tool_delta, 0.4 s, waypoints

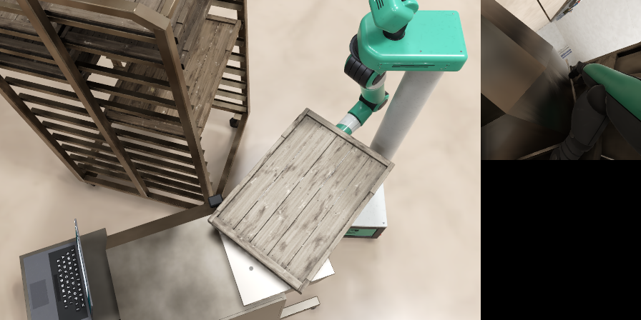R 160 1751 627, -71 -41 -58, 62 3 -78, 119, tips 15 -44 130, 30 160 130, 1 159 132. Camera 2758, -3 90 43, 100 4 0

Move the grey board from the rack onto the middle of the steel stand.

R520502490500502499499t506500500i500500500m504502499
